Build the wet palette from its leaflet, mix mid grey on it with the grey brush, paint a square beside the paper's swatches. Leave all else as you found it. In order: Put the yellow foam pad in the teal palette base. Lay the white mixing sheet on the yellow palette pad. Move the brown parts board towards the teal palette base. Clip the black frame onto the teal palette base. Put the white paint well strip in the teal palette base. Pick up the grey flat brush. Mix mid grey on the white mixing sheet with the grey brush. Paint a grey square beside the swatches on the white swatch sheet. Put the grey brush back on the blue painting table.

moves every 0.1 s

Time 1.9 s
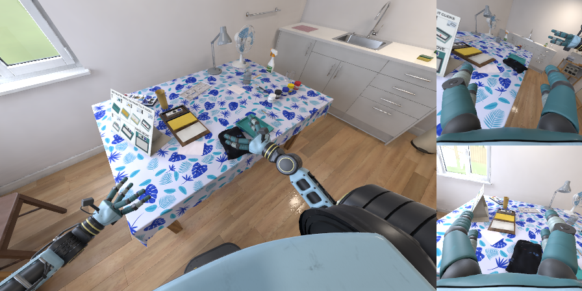C551 R523605355435507575574483566112t519434631i519566631m481566631r481434631e594609246 L424633303554507584581468451112t519566631i519434631m481434631r481566631e387582197 E479551

R501499499 L501499499
R501500499
R501502499
R501505499e500505500 Le499501499
R501507499e500509500 Le498503498
R500510499e499513500 Le497504497
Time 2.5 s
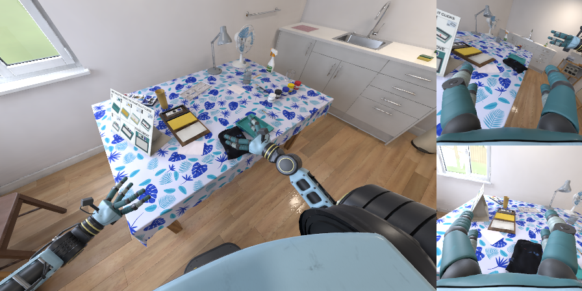C551 R523605355435507575574483566112t519434631i519566631m481566631r481434631e595609246 L424632303554507584581468451112t519566631i519434631m481434631r481566631e386582197 E479551

R500512499e499514500 Le496504497
R500515499e500516500 L500498499e496504497
R501518499e500518500 Le495505497
R501520499e500521500 Le495506496
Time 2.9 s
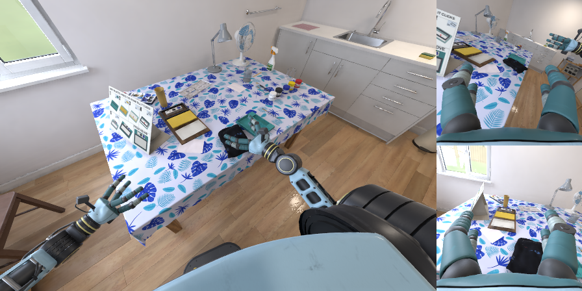C551 R523605355435507575574483566112t519434631i519566631m481566631r481434631e595609246 L424627303553507584581468451112t519566631i519434631m481434631r481566631e385578196 E479551

R501522499e500523500 Le495507496
R501524499e500525500 Le495507496
R501526499e500526500 Le495507496
R501527499e500527500 Le495507497
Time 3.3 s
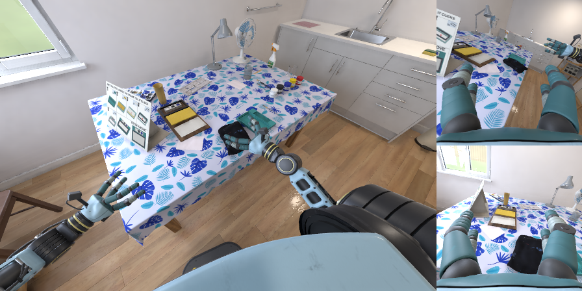C551 R523605355435507575574483566112t519434631i519566631m481566631r481434631e595609246 L424619303553507584581468451112t519566631i519434631m481434631r481566631e383573194 E479551

R501528499e501527500 Le495507497
R501529499e501527500 Le496507497
R501530499e502527500 Le496507497
R501530499e501527500 Le497507497
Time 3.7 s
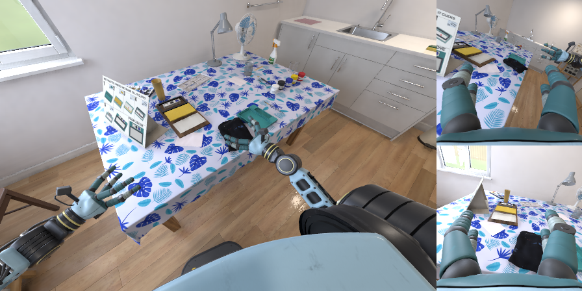C551 R523606355435507575574483566112t519434631i519566631m481566631r481434631e595610246 L424611303553507584581468451112t519566631i519434631m481434631r481566631e382567193 E479551

R501530499e501527501 Le497506498
R501529499e501527500 Le498506498
R501528499e501527500 Le498506498
R501527499e500528500 Le499506498
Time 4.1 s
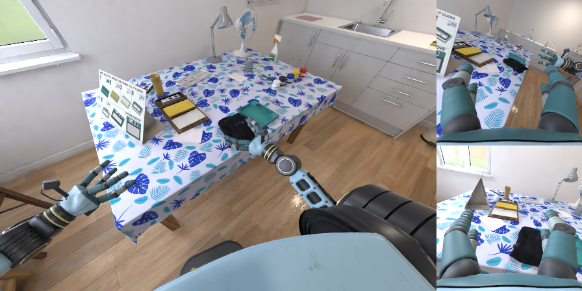C551 R523607355435507575574483566112t519434631i519566631m481566631r481434631e595608246 L424601303553507584581468451112t519566631i519434631m481434631r481566631e381558192 E479551

R501526500e499529500 Le500506498
R501524500e498530500 Le500506497
R501522499e496531499 Le501506497
R500520499e497527499 Le502506498
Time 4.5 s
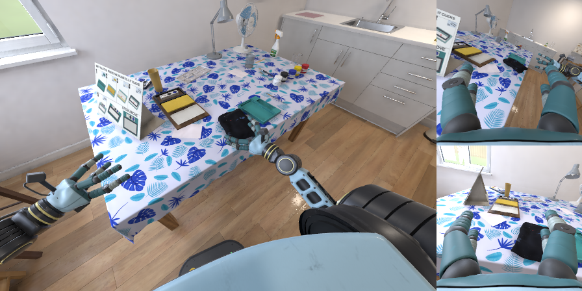C551 R523606355435507575574483566112t519434631i519566631m481566631r481434631e595610246 L424593303553507584581468451112t519566631i519434631m481434631r481566631e381552191 E479551

R500518499e498522499 L501500499e502505498
R500516499e500517500 Le501504499
R501513499e500513500
R501510499e500510500
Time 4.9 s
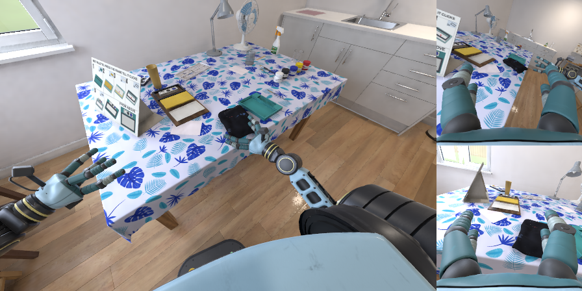C551 R523605355435507575574483566112t519434631i519566631m481566631r481434631e594609246 L424586303553507584581468451112t519566631i519434631m481434631r481566631e382546191 E479551

R501507499e500507500
Re500504500
hold
hold
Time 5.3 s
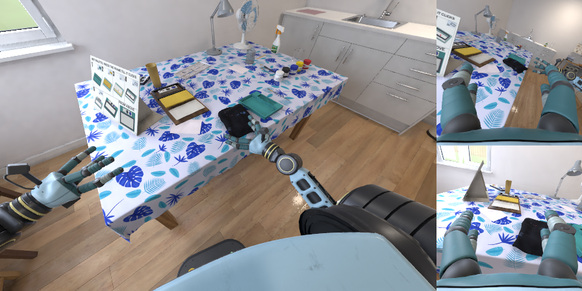C551 R523605355435507575574483566112t519434631i519566631m481566631r481434631e594609246 L424584303554507584581468451112t519566631i519434631m481434631r481566631e382544191 E479551

hold
B501499501
B504495506
L501500500 B509488515
B516480524
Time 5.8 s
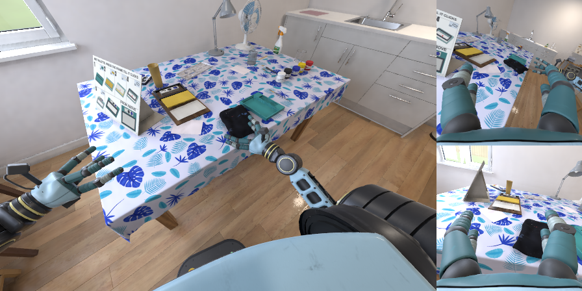C551 R523605355435507575574483565112t519434631i519566631m481566631r481434631e595609247 L424584304554507584581468451112t519566631i519434631m481434631r481566631e383545192 E479551

B523473533
B529467541
B533461549
R500501501 B537457555
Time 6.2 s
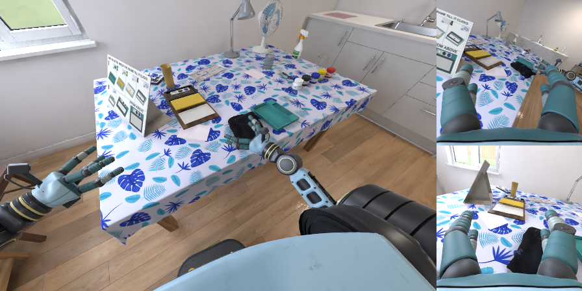C551 R523605355435507575574483565112t519434631i519566631m481566631r481434631e595609246 L424584304554507584581468451112t519566631i519434631m481434631r481566631e382545191 E479551

B541453560
B544450563
B546448565
B547448566
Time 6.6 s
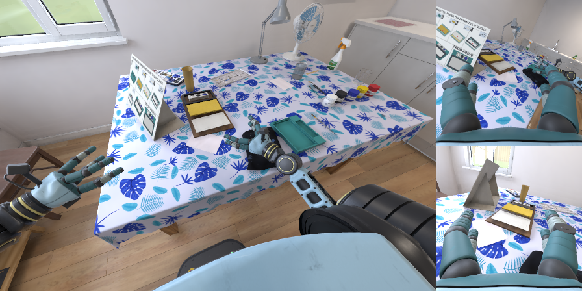C551 R523605355435507575574483565112t519434631i519566631m481566631r481434631e595609252 L424584304554507584581468451112t519566631i519434631m481434631r481566631e385545191 E479551

B546449566
B545450564
B542452561
B539456556
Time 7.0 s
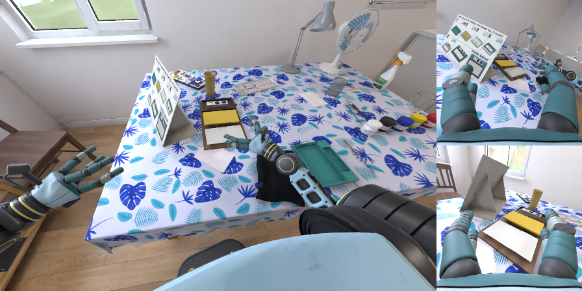C551 R523605355435507575574483566112t519434631i519566631m481566631r481434631e594609246 L424584303554507584581468451112t519566631i519434631m481434631r481566631e382545190 E479551

B534460550
B530465544
B524472536
B518479527
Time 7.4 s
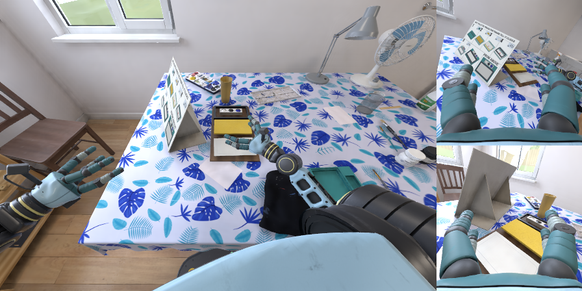C551 R523605354435507575574484566112t519434631i519566631m481566631r481434631e594609245 L424584303554507584581468451112t519566631i519434631m481434631r481566631e382544190 E479551

B511486517
B505493508
hold
hold
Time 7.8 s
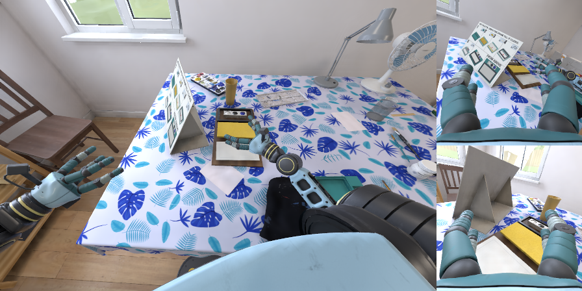C551 R523605354435507575574483566112t519434631i519566631m481566631r481434631e594609246 L424584303554507584581468451112t519566631i519434631m481434631r481566631e382544190 E479551

hold
hold
hold
hold
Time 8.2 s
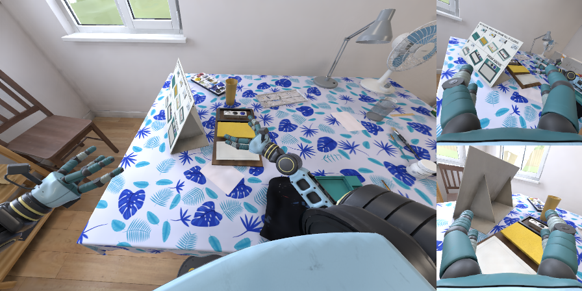C551 R523605355435507575574483566112t519434631i519566631m481566631r481434631e594609246 L424584303554507584581468451112t519566631i519434631m481434631r481566631e382545191 E479551

hold
hold
E487500
E460501
E425503
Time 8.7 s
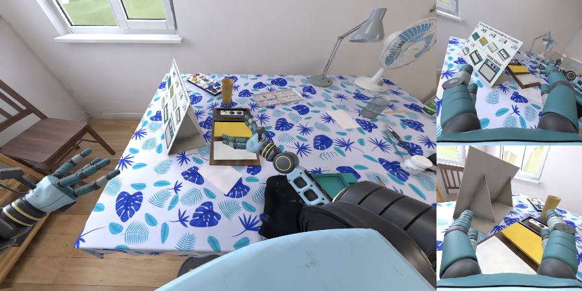C551 R517605356431507572570483569112t519434631i519566631m481566631r481434631e594609251 L420584299549507587584468455112t519566631i519434631m481434631r481566631e384545185 E476551

E395504
E377504
E377504
E393504
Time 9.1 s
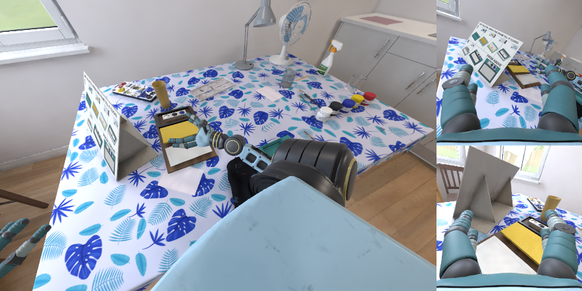C552 R458605348406507532531483594112t519434631i519566631m481566631r481434631e574608290 L398584254504507600595468498112t519566631i519434631m481434631r481566631e419544136 E449552

E424503
hold
hold
hold
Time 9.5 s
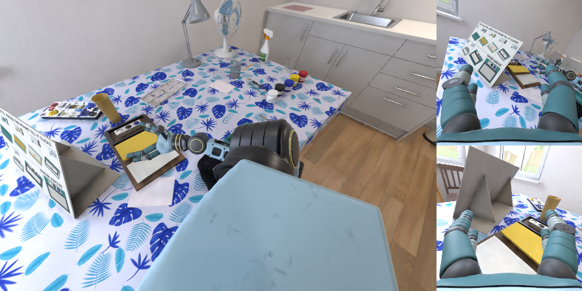C552 R429605333401507507506483598112t519434631i519566631m481566631r481434631e557608307 L396584227478507597592468523112t519566631i519434631m481434631r481566631e446544117 E434552

hold
hold
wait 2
R499500504500497496500t500502501i500496501m500496501r500504501
R496501508499494492500t500507502i500490503m500490503r500510503
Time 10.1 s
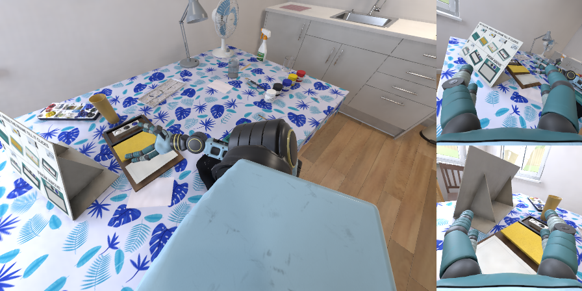C552 R428605333401509505503483599112t519435632i519564632m481564632r481436632e556608307 L396584226478507597592468523112t519566631i519434631m481434631r481566631e446544117 E433552

R492503514499490487500t500503501i500496501m500496501r500504501
R490504518499488483500t500506502i500491503m500491503r500509503
R489504521499487481500t500497498i500505498m500505498r500495498
R489504522500486480500
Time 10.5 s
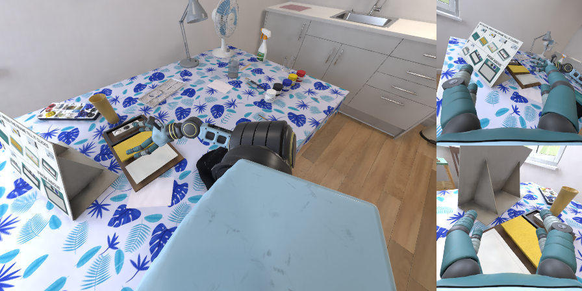C553 R425607338404527492487485598105t519439632i519559633m481559633r481441633e551605320 L396584226478507597592468523112t519566631i519434631m481434631r481566631e446544117 E433552

R489503522501486479500t500496498
R489504521502486479500
R489504521502486479500
R489505521503486479500
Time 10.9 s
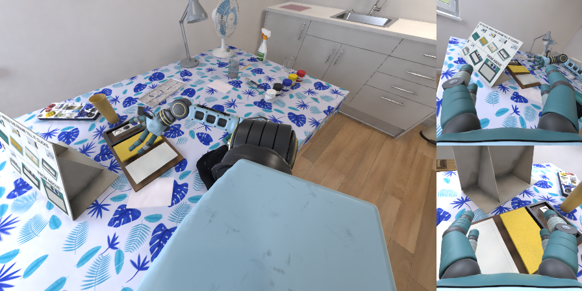C553 R421609344415548477468489594112t519436631i519564631m481564631r481436631e542597336 L396584226478507597592468523112t519566631i519434631m481434631r481566631e447544117 E433552

R489505521504486479500
R489505521505486480500
R489506521506486480500
R489506520506486480500
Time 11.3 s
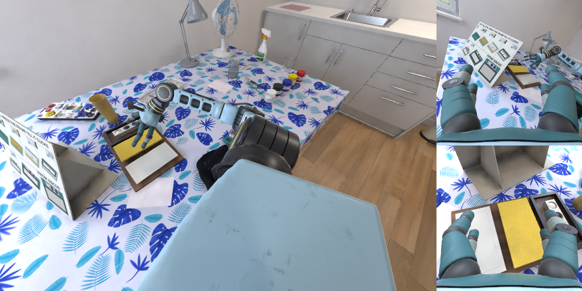C553 R417612350433567468451493587112t519436631i519564631m481564631r481436631e528589345 L396584226478507597592468523112t519566631i519434631m481434631r481566631e447544117 E433552

R488507519507485480500
R487508518508485481500
R487509515509486481500
R487511512509487483500
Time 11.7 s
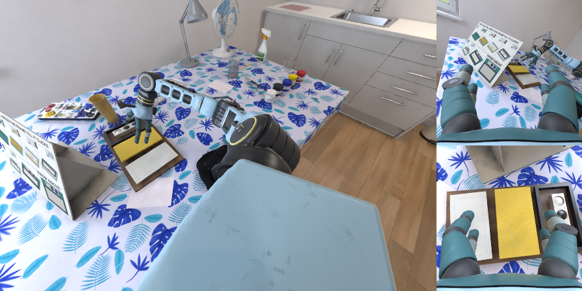C553 R413616356455582465436498577112t519436631i519564631m481564631r481436631e510585347 L396584226478507597592468523112t519566631i519434631m481434631r481566631e447544117 E433552

R487515507507490487500
R488519502
R491516499503498497500
hold
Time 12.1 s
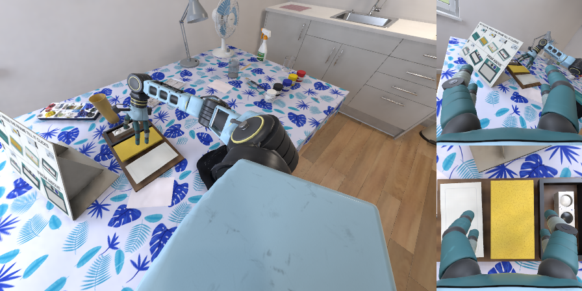C553 R410621357465587466431500572112t519436631i519564631m481564631r481436631e499582345 L396584226478507597592468523112t519566631i519434631m481434631r481566631e447544117 E433552

hold
hold
hold
R495507497
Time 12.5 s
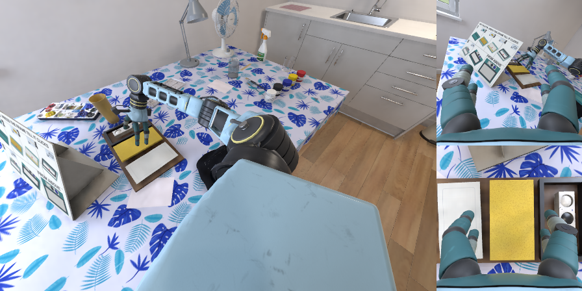C553 R409622357464587467431500573112t519436631i519564631m481564631r481436631e498583344 L396584226478507597592468523112t519566631i519434631m481434631r481566631e447544117 E433552

R489515495
R485522493
R486524492
R490521493501501500500
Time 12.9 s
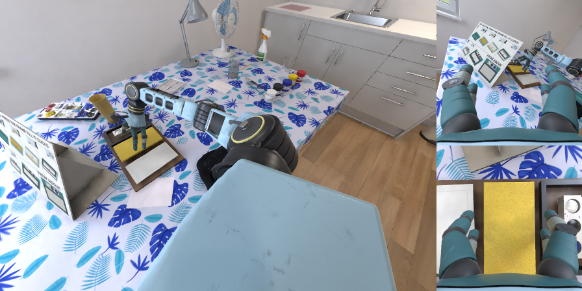C553 R405629355465587466431500573112t519436631i519564631m481564631r481436631e495584342 L396584226478507597592468523112t519566631i519434631m481434631r481566631e447544117 E433552

R494517495
R498511497
R500508497500500500500
hold
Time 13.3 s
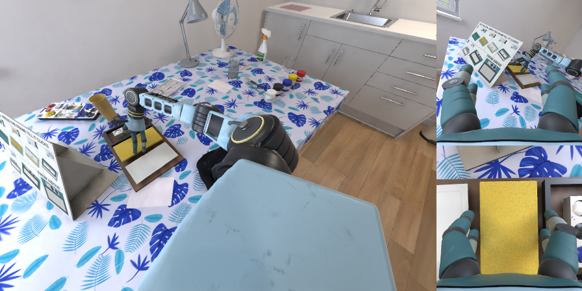C553 R404632354464588467432500573112t519436631i519564631m481565631r481436631e493585341 L396584226478507597592468523112t519566631i519434631m481434631r481566631e447544117 E433552

R501504499
Rm500498501
hold
R501503500m500497501
Rm500496501
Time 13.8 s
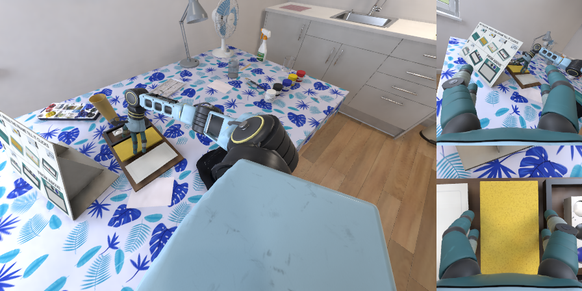C552 R403633354464588468432499573112t519436631i519564631m481567630r481436631e493586341 L396584226478507597592468523112t519566631i519434631m481434631r481566631e446544117 E433552

hold
Rm500495502
hold
Rm500494503
hold
Rm500493503
R502501500
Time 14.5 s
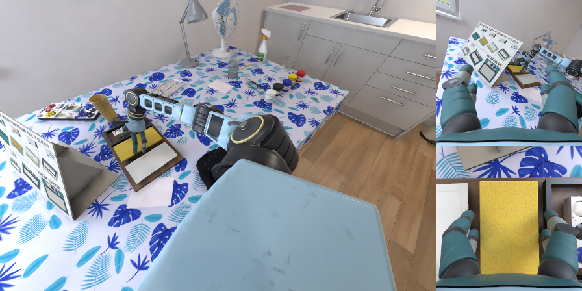C552 R403633354464588468432498573112t519436631i519564631m481567631r481436631e493586341 L396584226478507597592468523112t519566631i519434631m481434631r481566631e447544117 E433552

Rm500492503
hold
Rm500492503
Rm500491502
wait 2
Rm500492503
Rm500492503
hold
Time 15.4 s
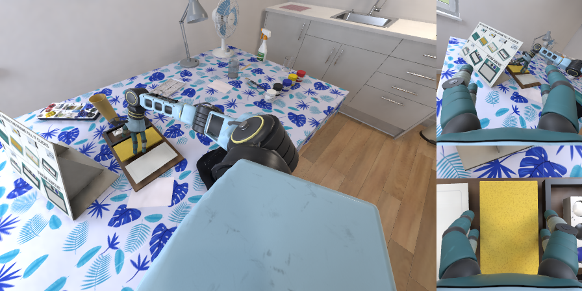C552 R403632354464588468432498573112t519436631i519564631m481565631r481436631e493586341 L396584226478507597592468523112t519566631i519434631m481434631r481566631e447544117 E433552

hold
Rm500492503
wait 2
Rt500502500i500498500m500492502r500502500
Rt500505500i500495500m500494500r500505500
Rt500505500m500495500
Rt500505500i500495500m500494500r500505500
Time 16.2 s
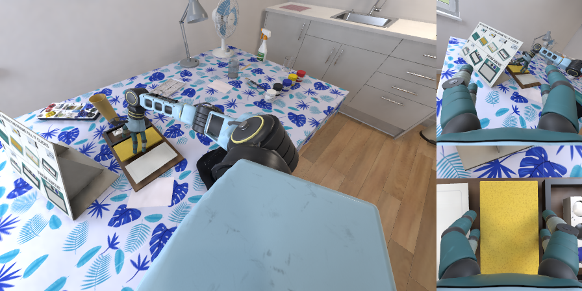C553 R403632354464588468432498573105t519440631i519561631m481565630r481439631e493586341 L396584226478507597592468523112t519566631i519434631m481434631r481566631e447544117 E433552

Rt500501500i500498500m500494501r500501500
R501501500t500503501i500495502m500491503r500505502
Rt500506502i500490503m500485505r500511503
R502495500t500509502i500487503m500481505r500515503
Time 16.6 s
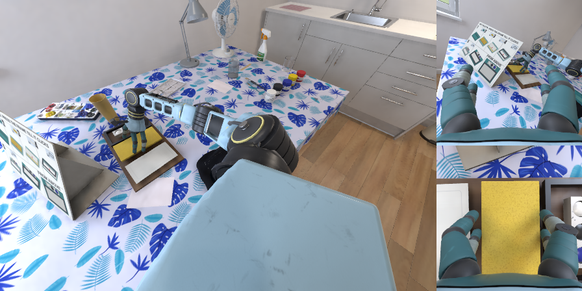C553 R403632354464588468432499573098t519443632i519557632m481564630r481441632e493585341 L396584226478507597592468523112t519566631i519434631m481434631r481566631e447544117 E433552

R502488499
R509478500499503499500t500505500i500492500m500481504r500513502
R520468499499506500500
R538468499499511500500t500492498i500511497m500505498r500493498
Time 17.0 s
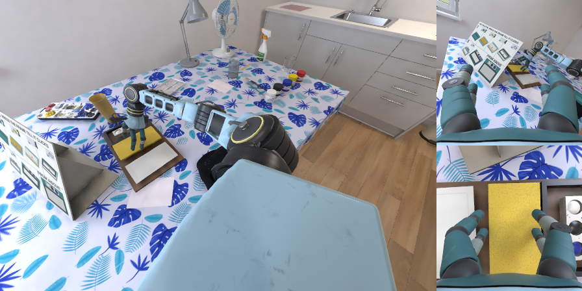C553 R406627354464588468434500575076t519452633i519544634m481548634r481454634e497585342 L396584226478507597592468523112t519566631i519434631m481434631r481566631e447544117 E433552

R554473499499516500500
R566482500499520500500r500490497
R571488499499521500500e588480515
R566493498499519499500r500498499
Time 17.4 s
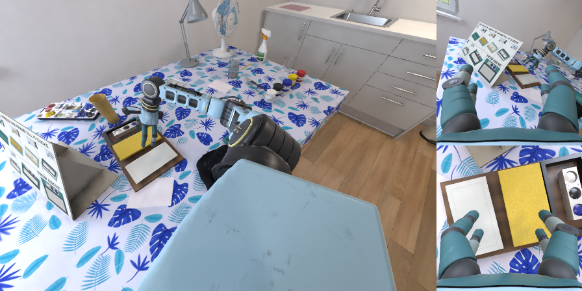C553 R424620355457587477451499587097t519443631i519556632m481556632r481444631e521584348 L396584226478507597592468523112t519566631i519434631m481434631r481566631e447544117 E433552

R557495497499516499500
R548497496499514499500e556456504
R544497494499513499500e548474495
R549497493499514500500e549510477
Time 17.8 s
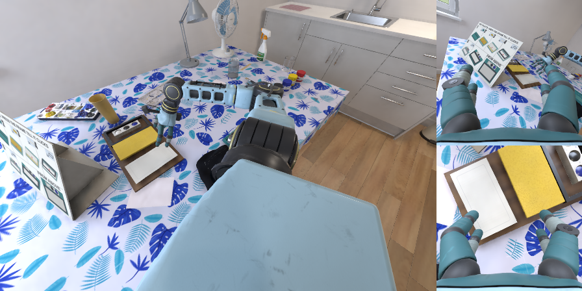C553 R439619355454587484466499594097t519443631i519556631m481557631r481443631e541572350 L396584226478507597592468523112t519566631i519434631m481434631r481566631e446544117 E433552

R559497496499517500500e552535460
R569498500500521499500
R575499503500523498500
R576501502501524498500
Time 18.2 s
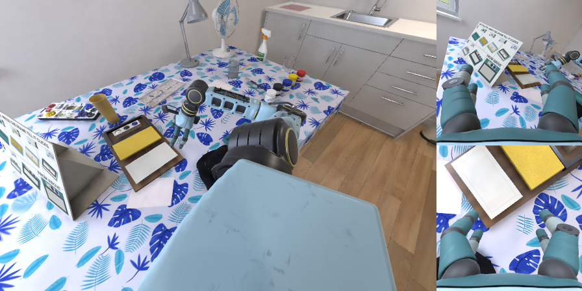C553 R460618354451587493487500599098t519443631i519557631m481557631r481443631e559584335 L396584226478507597592468523112t519566631i519434631m481434631r481566631e446544117 E433552

R575502501500524498500
R575504500500523498500
R574505500500523498500e528518422
R574506500500523498500e514523419
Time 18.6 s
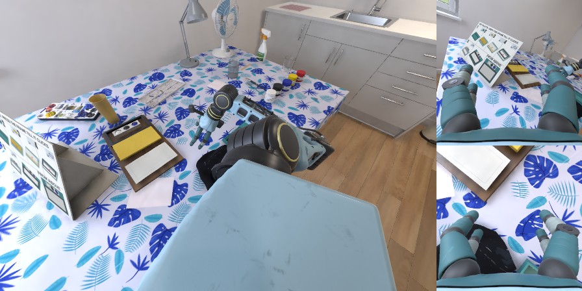C553 R480619355451587504509500600098t519443631i519557631m481557631r481443631e572591312 L396584226478507597592468523112t519566631i519434631m481434631r481566631e446544117 E433552

R573507499500523498500e503524419
R573508498500523498500e492523422
R572510498500523499500e491513428
R573510498500523499500e489506436
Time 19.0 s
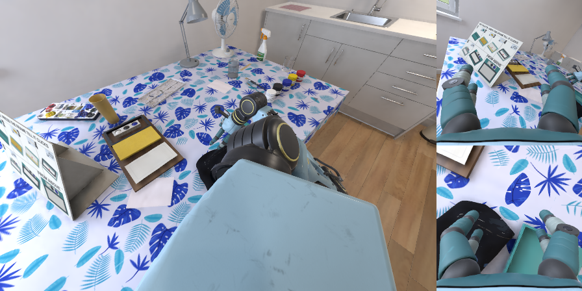C552 R506621356454587519537500593098t519443631i519557631m481557631r481443631e572598286 L396584226478507597592468523112t519566631i519434631m481434631r481566631e446544117 E433552

R572510498499523499500e484506445
R572509498499523499500e483504453
R568509499499522499500
R559508499500519499500
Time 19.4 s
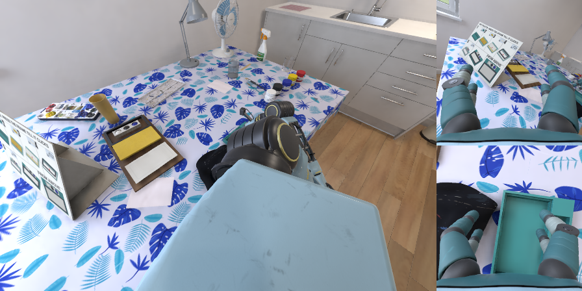C552 R529623356460587529559500581098t519443631i519557631m481557631r481443631e568600270 L396584226478507597592468523112t519566631i519434631m481434631r481566631e446544117 E433552

R546507499500514499500
R528504499500509499500
hold
R506501500
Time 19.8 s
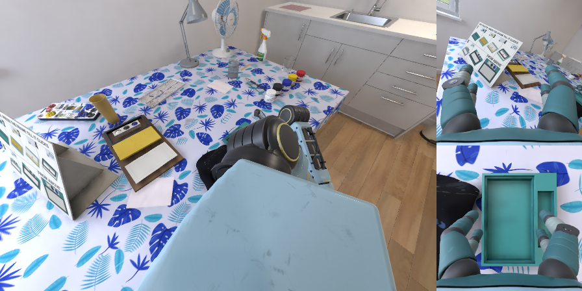C552 R540625356464587534568500573098t519443631i519557631m481557631r481443631e566599265 L396584226478507597592468523112t519566631i519434631m481434631r481566631e446544117 E433552

R502501500
hold
hold
R498499500t500499500i500502500m500501500r500498500
R488496501500496500500t500493500i500508500m500507500r500492500
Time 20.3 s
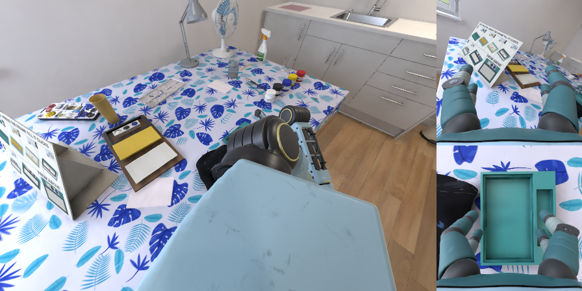C552 R541625356465587534569500572098t519443631i519557631m481557631r481443631e566599265 L396584226478507597592468523112t519566631i519434631m481434631r481566631e446544117 E433552

R475493502500492500500t500493500
R458491503500486500500
R445489504500481500500
R437489504500478500500m500501500
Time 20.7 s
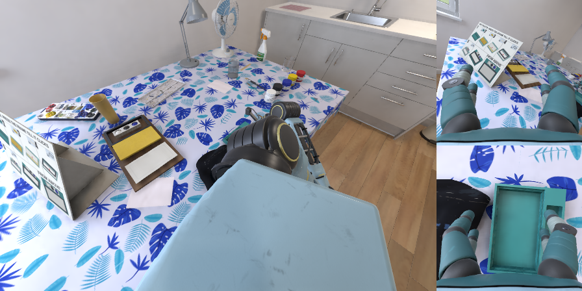C552 R529623357461587529559500581112t519436631i519564631m481564631r481435631e568600271 L396584226478507597592468523112t519566631i519434631m481434631r481566631e446544117 E433552

R433489505500477500500
R432489504500477500500
R431489504500476501500
R431489504499476501500
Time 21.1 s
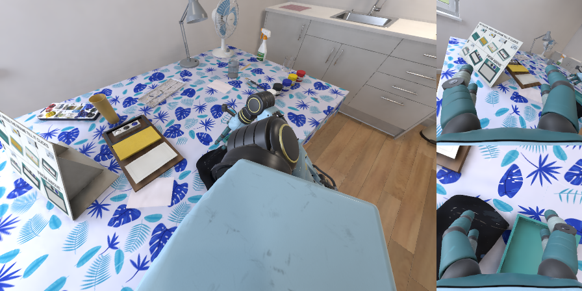C552 R508619357456588518537499593112t519436631i519565631m481565631r481435631e569602288 L396584226478507597592468523112t519566631i519434631m481434631r481566631e446544117 E433552

R431490505500476501500
R431491505500477500500
R431492504500477501500
R431493504500477501500
